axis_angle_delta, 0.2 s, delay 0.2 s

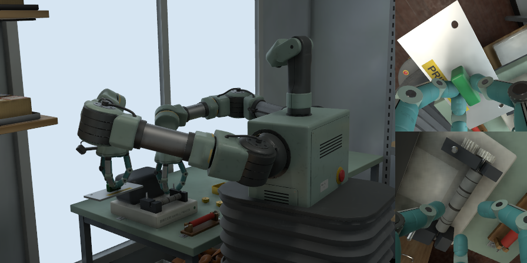R 524 -52 110, 0 0 -100, -99 11 0, 44, tips 0 -29 147, 26 15 146, -27 15 147. L 510 216 196, 0 0 -100, 99 -11 0, 10, tips 0 19 146, 6 -7 143, -7 -7 143. Base. Camera -576 1279 658, 58 -79 -20, -81 -59 -3

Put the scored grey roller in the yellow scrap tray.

right position: 0.0 0.1 -4.1; rotation: -0.57 0.82 0.02 0.1; gripper: 4.4; thumb: 0.0 0.0 -0.1; index: 0.0 0.0 0.0; middle: 0.0 0.0 0.0
left position: 0.0 0.0 0.1; rotation: 1.00 -0.02 -0.03 0.1; gripper: 0.0; thumb: 0.0 -1.6 -0.8; index: -0.6 1.1 -0.7; middle: 0.7 1.0 -0.6
base: 0.0 0.0 0.0
